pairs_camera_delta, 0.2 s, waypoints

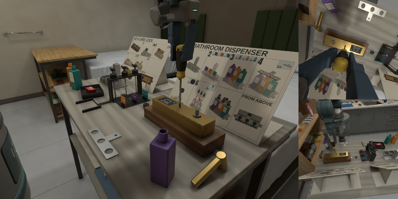R 84 -131 544, 2 92 39, -59 -30 75, 31. Camera 357, -2 -91 -40

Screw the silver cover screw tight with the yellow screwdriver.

position x=+15 y=+0 z=+11 rotation rx=+1.5 ry=+52.7 rz=+22.8 grip=-9
